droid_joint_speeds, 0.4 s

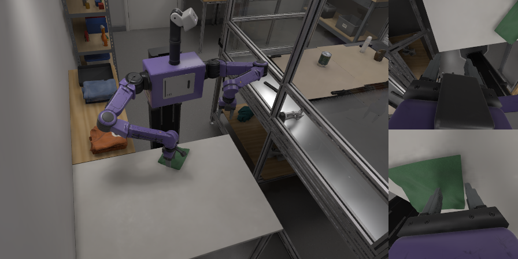R joints 79 49 75 118 52 84 0, 390 -144 31, -5 5 -100, 72 -69 -7, 55. L joints 104 68 89 136 -39 -116 82, 352 205 250, 0 0 -100, -43 -90 0, 59. Torso joints 757. Base. Camera 1357 -528 1329, -63 34 -70, 41 91 7

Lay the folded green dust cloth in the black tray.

[-0.06, -0.03, -0.03, -0.06, -0.03, -0.07, 0.02, 0.41, 0.00, 0.00, 0.00, 0.00, 0.00, 0.00, 0.00, 0.37, 0.000, 0.000, 0.000, 0.000]
